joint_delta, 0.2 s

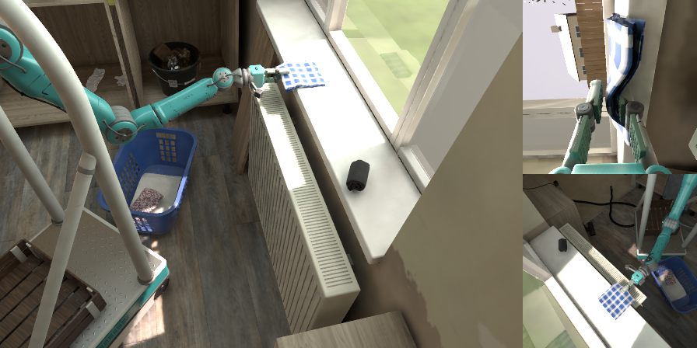R joints 27 24 79 -53 -22 -39, 1013 -447 919, 71 -71 -1, -1 1 -100, 16. Camera -91 -977 1813, 56 30 -77, 53 -85 5

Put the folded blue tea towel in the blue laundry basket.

R494483558559470434484
